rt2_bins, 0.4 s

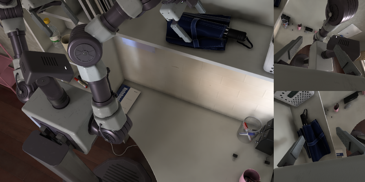R 418 -368 1674, 21 -48 -85, -96 5 -27, 104. L 228 26 1708, -29 -81 -51, -94 14 31, 104. Camera -211 -559 2298, 43 33 -84, 45 -88 -12

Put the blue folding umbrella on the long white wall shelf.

0 128 127 128 128 127 128 0 128 127 128 128 128 128 0
